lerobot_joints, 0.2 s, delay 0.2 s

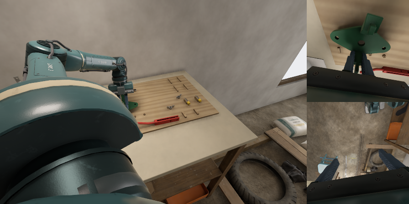R joints -4 119 19 109 122 -93 26, 357 -381 368, 0 0 -100, 0 100 0, 110. L joints 54 90 -82 69 -65 79 39, 281 599 61, -14 -32 -94, 92 -40 0, 18. Torso joints 419. Base. Head 54 40. Camera 80 70 556, 45 62 -65, 81 -58 0
{"right_j1.pos": -3.9, "right_j2.pos": 119.3, "right_j3.pos": 19.1, "right_j4.pos": 108.7, "right_j5.pos": 122.3, "right_j6.pos": -93.0, "right_j7.pos": 25.5, "right_grip.pos": 100, "left_j1.pos": 54.0, "left_j2.pos": 90.1, "left_j3.pos": -81.9, "left_j4.pos": 69.4, "left_j5.pos": -65.5, "left_j6.pos": 79.3, "left_j7.pos": 38.9, "left_grip.pos": 17, "t1.pos": 419.2, "forward.pos": 0.0, "left.pos": 0.0, "turn_left.pos": 0.0, "pan.pos": 54.4, "tilt.pos": 40.1}

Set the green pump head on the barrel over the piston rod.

{"right_j1.pos": -3.8, "right_j2.pos": 119.1, "right_j3.pos": 19.0, "right_j4.pos": 108.7, "right_j5.pos": 122.2, "right_j6.pos": -93.0, "right_j7.pos": 25.5, "right_grip.pos": 100, "left_j1.pos": 61.2, "left_j2.pos": 102.8, "left_j3.pos": -83.3, "left_j4.pos": 74.4, "left_j5.pos": -71.2, "left_j6.pos": 90.4, "left_j7.pos": 17.6, "left_grip.pos": 0, "t1.pos": 419.7, "forward.pos": -0.1, "left.pos": 0.0, "turn_left.pos": 0.0, "pan.pos": 54.3, "tilt.pos": 40.1}
